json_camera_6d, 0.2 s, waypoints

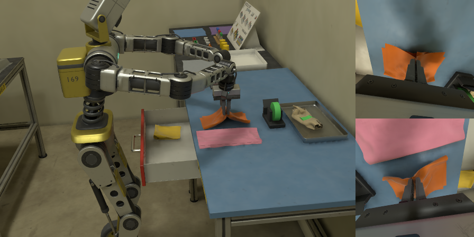R 208 -31 1768, 5 84 54, -100 7 -1, 7. L 205 -72 1853, 6 94 35, 100 -7 1, 2. Base. Camera 1713, -6 -90 -44
{"right": {"position": [0.208, -0.031, 1.768], "rotation": [0.046, 0.543, -0.839, -0.998, 0.069, -0.011], "gripper": 0.007}, "left": {"position": [0.205, -0.072, 1.853], "rotation": [-0.038, -0.347, 0.937, 0.997, -0.073, 0.014], "gripper": 0.002}, "base": [0.000, 0.000, 0.000]}

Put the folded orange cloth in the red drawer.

{"right": {"position": [0.208, -0.030, 1.768], "rotation": [0.046, 0.542, -0.839, -0.998, 0.069, -0.011], "gripper": 0.007}, "left": {"position": [0.205, -0.069, 1.854], "rotation": [-0.037, -0.327, 0.944, 0.997, -0.076, 0.012], "gripper": 0.000}, "base": [0.000, 0.000, 0.000]}
